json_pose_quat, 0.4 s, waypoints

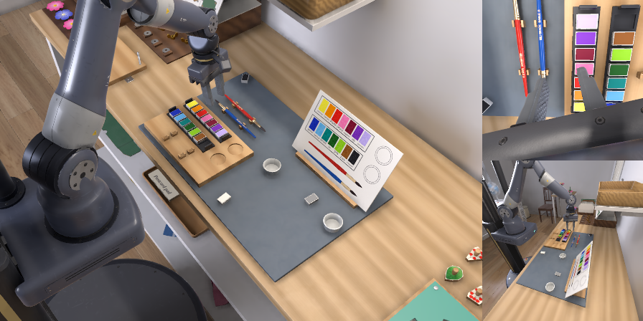R 509 132 100, 4 -13 -99, -95 -30 0, 38. Base. Camera -35 -754 1056, 37 53 -76, 81 -59 -1
{"arm": {"position": [0.509, 0.132, 0.100], "rotation": [0.042, 0.804, -0.590, 0.057], "gripper": 0.038}, "base": [0.000, 0.000, 0.000]}

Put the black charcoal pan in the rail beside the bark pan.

{"arm": {"position": [0.650, 0.212, 0.084], "rotation": [0.068, 0.895, -0.412, 0.157]}}
